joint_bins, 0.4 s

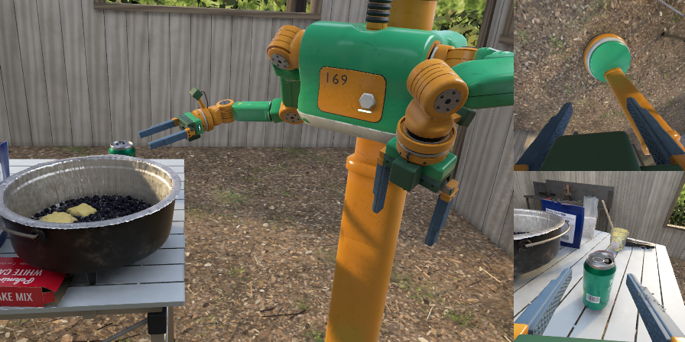R joints -42 9 73 86 -59 49 -90, 170 -524 129, 88 -40 -25, -41 -91 2, 80. L joints 107 52 -108 97 -61 94 -147, 299 189 201, -35 -13 -93, -14 -97 19, 80. Torso joints 734. Camera 925 361 508, -76 -54 -37, -60 80 5

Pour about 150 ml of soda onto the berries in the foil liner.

117 123 133 144 130 127 140 255 128 128 128 128 128 128 128 255 128
